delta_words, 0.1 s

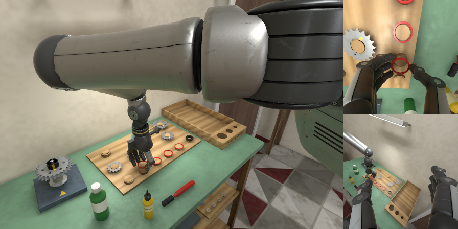R 352 66 750, -92 28 28, 19 -31 93, 126, tips 0 -75 145, 23 74 147, 0 74 147, -23 74 147. L -100 550 593, 0 100 1, 70 0 -71, 39, tips 0 28 145, 23 -23 146, 0 -28 147, -23 -24 146. Base. Camera 603, 1 49 87, 100 -2 0

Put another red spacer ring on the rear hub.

R right 0 tipaway 0 L left 4 up 21 near 1 tipnear 1 tipleft 1 close 15t500496499i500499500m500505499r500499500 B500500500
